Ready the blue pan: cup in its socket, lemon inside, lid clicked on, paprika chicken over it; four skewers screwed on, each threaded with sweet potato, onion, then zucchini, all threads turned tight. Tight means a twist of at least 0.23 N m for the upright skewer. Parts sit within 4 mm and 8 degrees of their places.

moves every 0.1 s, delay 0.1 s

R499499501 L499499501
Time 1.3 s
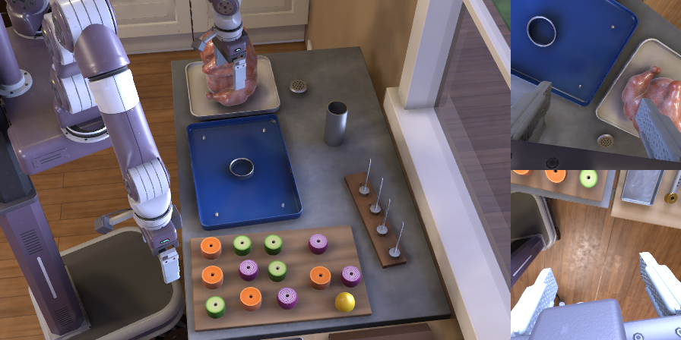C549 R456772435499600501546501411094e433663478 L485788584499600500454500589094e434683590

R499496501 L499497500
R499489501e500491499 L499490500e500491499
R499481500e500482499 L499481501e500482500
R498475500e500478500 L499475501e499476500
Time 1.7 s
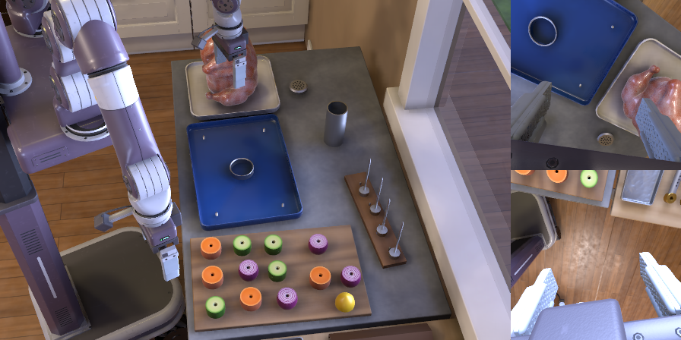C549 R456767435499600501546501411094e433659478 L485783584499600500454499589094e434679590

R498475501e499478501 L498474500e499477500
R499475501e500478500 L498475500e499477499
R499479501e501479498 L499479501e500479500
R499484500e502482496 L499484501e503482499
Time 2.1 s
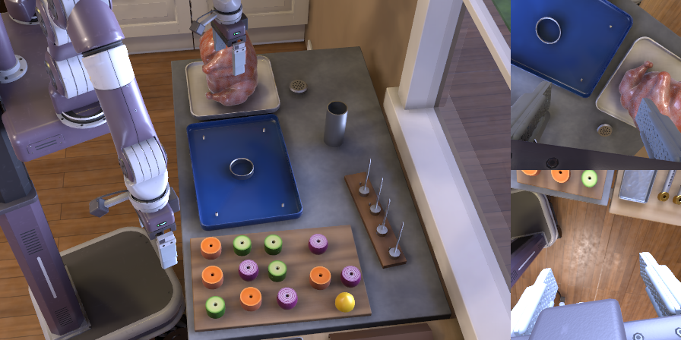C549 R456757435499600501546501411094e432650478 L485773584499600500454500589094e433670590

R499492500e501490497
Re500497499
hold
hold
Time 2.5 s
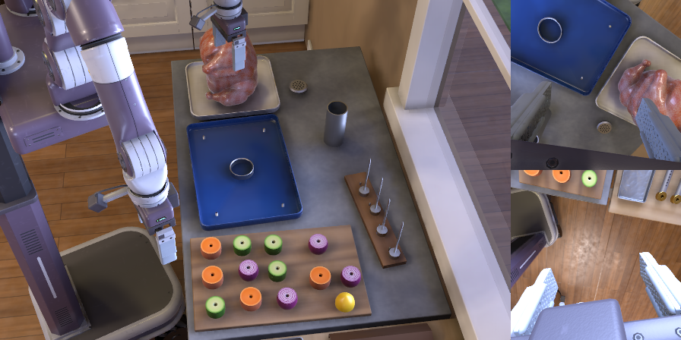C549 R456755435499600501546501411094e433647478 L485772584499600500454499589094e434667590

hold
B501500499
B507499491
B520497476
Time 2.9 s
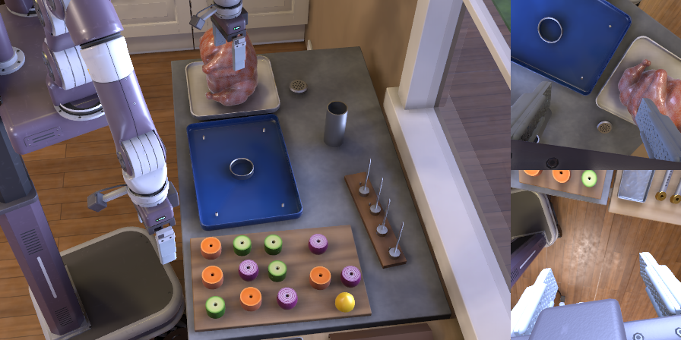C549 R455755435500600501545501411094e433647478 L485771583499600500455500589094e435667590

B534494459
B545491445
L506502502 B552489435
B555488432
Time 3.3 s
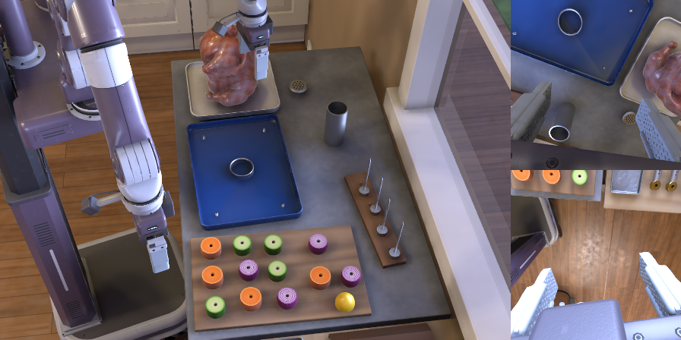C549 R455755429500600501531501405094e439648475 L507772571499600500469500595094e459668585

B553488434
B548489440
B538492452
B527495467
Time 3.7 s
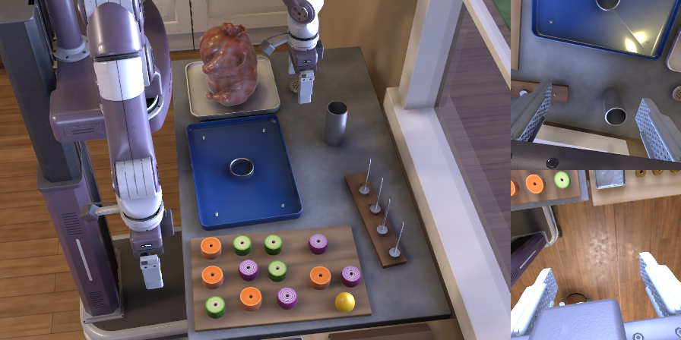C549 R454756422499600501514501401094e445647470 L531772552499600501486499599094e484667575

B513498484
hold
hold
hold
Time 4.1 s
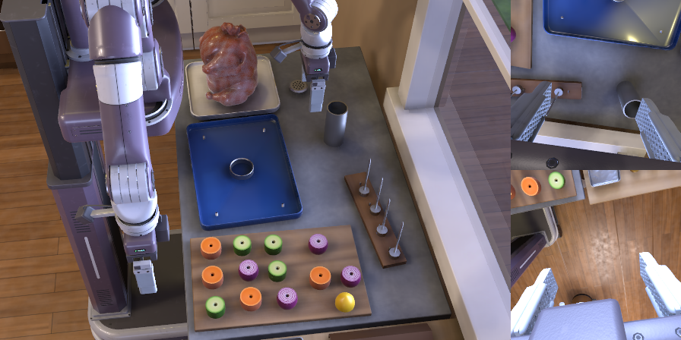C549 R452755421500600501511501401094e446647469 L533771550499600500489499599094e487667573

hold
hold
hold
hold
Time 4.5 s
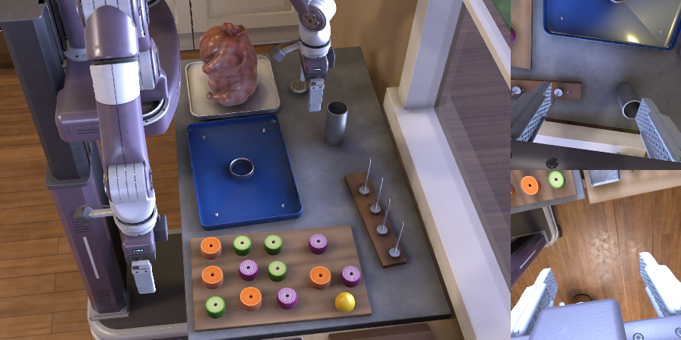C549 R453755421500600501511501401094e446647469 L533772549499600501489499599094e488667573

hold
hold
L505510510500500500482
L514523521499499500500
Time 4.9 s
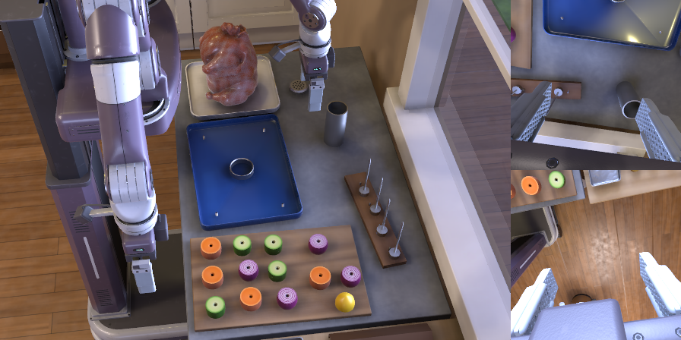C549 R453755421500600501511501401094e446647469 L534773551499600501489499599093e489668574

L521534531499498500500
L526540538500498499500
L527543542500498499500
L527542542500498499500
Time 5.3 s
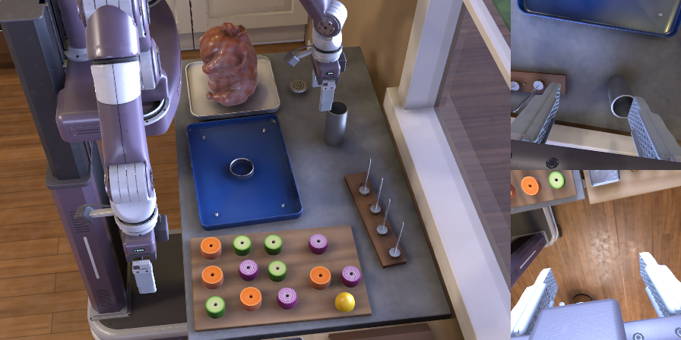C549 R453755421500600501511501401094e446647469 L544790565499600500486500599076e499681581

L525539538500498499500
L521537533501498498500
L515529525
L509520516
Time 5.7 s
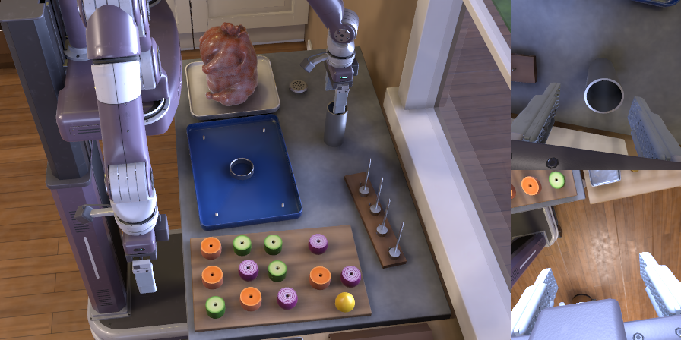C549 R453755421500600501511501401094e446647469 L553805579499600500483500599076e506697589

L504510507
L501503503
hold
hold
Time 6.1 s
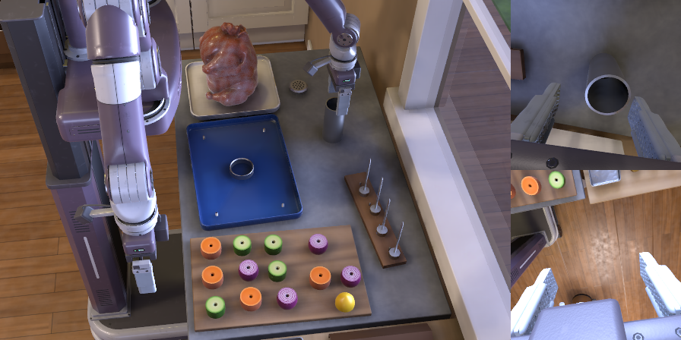C549 R453755421500600501511501401094e446647469 L555808581500600500483500599076e507700590

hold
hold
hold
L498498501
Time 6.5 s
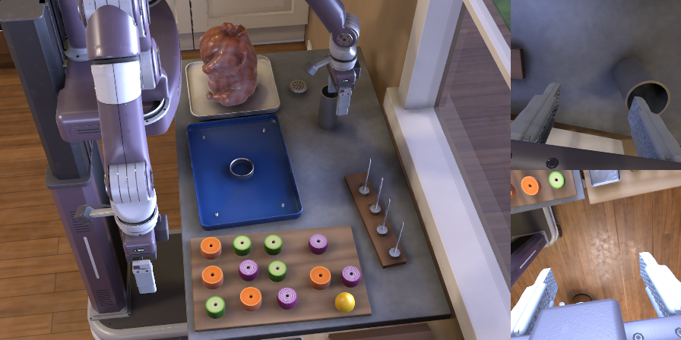C549 R453755421500600501511501401094e446647469 L555808581500600500483500599076e507700590

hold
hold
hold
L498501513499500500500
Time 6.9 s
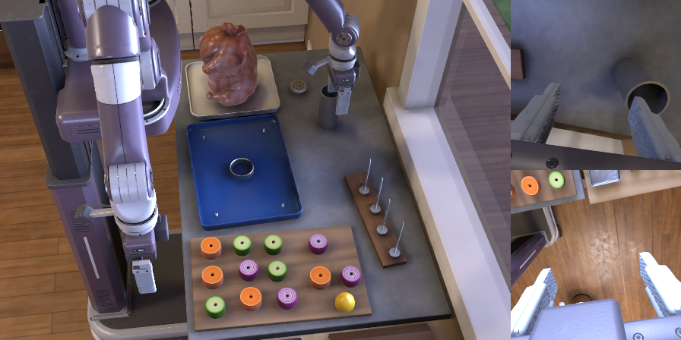C549 R453755421500600501511501401094e446647469 L554808581500600500483500599076e507700590

L496503526
L493503535
L492504537
L495510527
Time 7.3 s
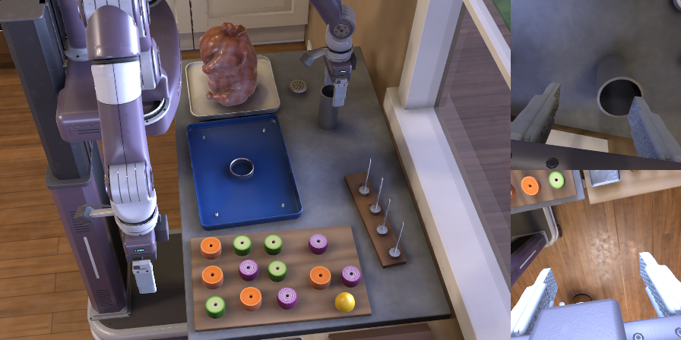C549 R453755421500600501511501401094e446647469 L553809594500600499483501599076e508698598

L497517514
L498518505
L499516502
L499514501
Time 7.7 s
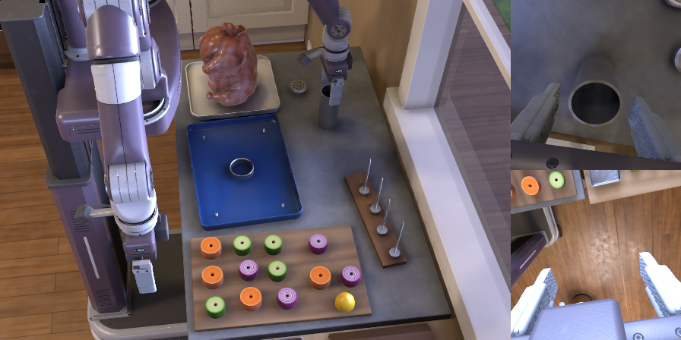C549 R453755421500600501511501401094e446648469 L552817597500600499483501599076e509705600

L499512501
L498507501
L499501501500500500500
hold
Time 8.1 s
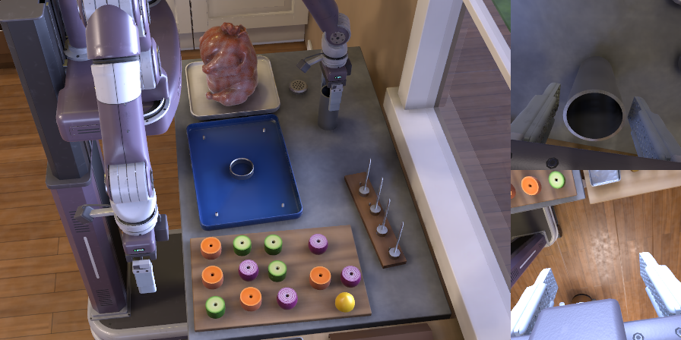C549 R453755421500600501511501401094e446647469 L552820597500600500483500599076e509708600

hold
L499500500500500500460
L499499501500500500460
L499499501500500500460
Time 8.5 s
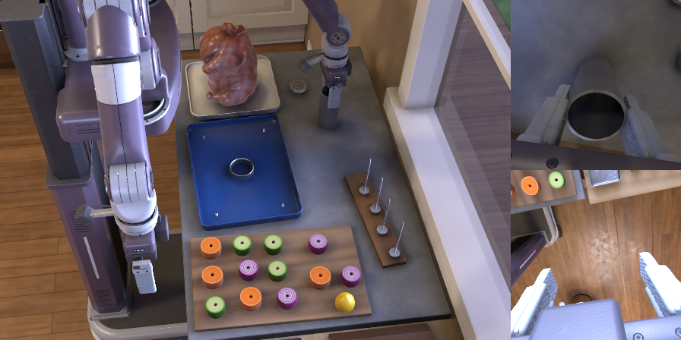C549 R453755421500600501511501401094e446648469 L552820597500600500483500599056e509708600

L499499501500499500490
L499497500500499500490
L497486500500500500490
L494475497500499500500
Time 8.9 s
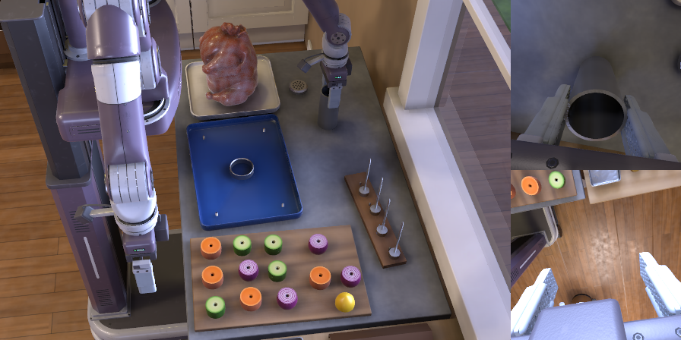C549 R453755421500600501511501401094e446648469 L552818597499600500483500598056e509706600

L481473487500497500500
L466477475500495500500
L457484468500493500500
L454491465500492500500
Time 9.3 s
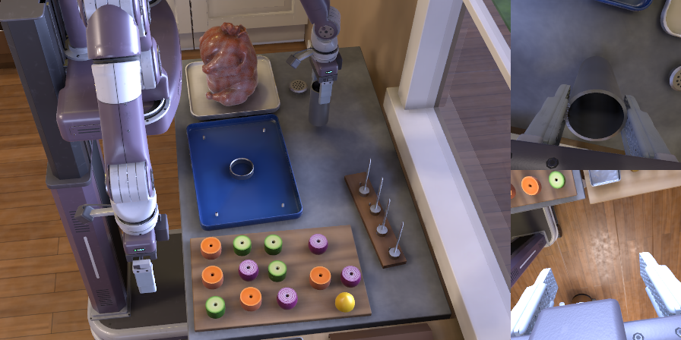C549 R453755421500600501511501401094e446648469 L540809588501600500475500597056e505691593

L452496464499492501500
L451498464499492501500
L451499464499491501500
L451498464499491501500
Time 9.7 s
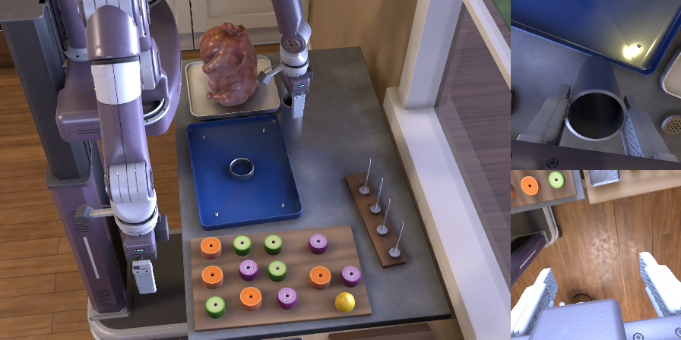C549 R453755421500600501511501401094e446647469 L520808572500600500464500593056e498685580

L451498464500491501500
L452498464500492500500
L456500467499493500500
L462502472499495501500
